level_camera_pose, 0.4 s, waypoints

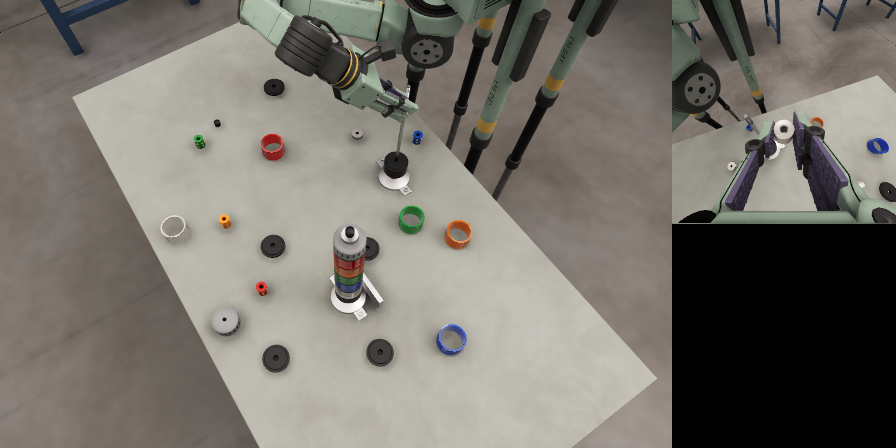R 111 762 638, 68 72 15, 20 0 -98, 23. Base. Camera 1117, -1 89 45, 100 1 0
R528690409568572515520500402023 B500500500

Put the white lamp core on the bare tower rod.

R538685424568571519527500404017
